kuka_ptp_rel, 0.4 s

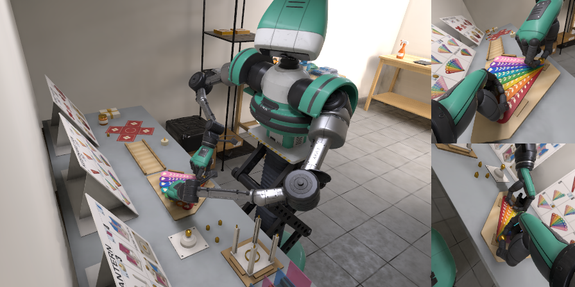R joints 40 64 -82 138 11 -56 59, 304 -101 23, 0 1 -100, 87 50 0, 3, tips 17 33 106, 18 58 108, 7 44 64, -10 40 58, -21 41 53. L joints 56 30 -77 80 106 -50 -47, 421 -34 12, -27 -22 -94, -19 97 -17, 0, tips 17 -38 106, 19 -56 108, 6 -43 74, -10 -40 66, -21 -39 60. Torso joints 281. Base. Camera 799 743 747, -47 -73 -49, -86 51 6

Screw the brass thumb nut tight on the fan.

R: PTP_REL {A1 -0.63, A2 -0.72, A3 0.29, A4 0.20, A5 -1.42, A6 -2.23, A7 2.37}
R: GRIP(0.0)
R: SET_thumb({thumb_x -0.1, thumb_y -1.0, thumb_z 0.7})
R: SET_ring({ring_x -0.6, ring_y 1.9, ring_z -1.9})
R: SET_little({little_x -0.3, little_y 0.8, little_z -1.7})
L: PTP_REL {A1 0.07, A2 -0.09, A3 0.04, A4 -0.06, A5 -0.02, A6 -0.06, A7 0.07}
L: GRIP(0.6)
